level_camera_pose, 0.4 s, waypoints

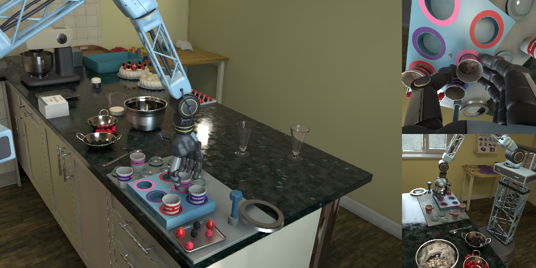R -26 684 1165, 2 100 3, 47 -3 88, 52, tips 0 -37 176, 30 33 178, 0 38 178, -30 33 178. Camera 782, 2 41 91, 100 -5 0
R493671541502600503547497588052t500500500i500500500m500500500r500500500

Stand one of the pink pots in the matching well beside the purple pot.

R493674541502600503548497588036t500504499m500494499
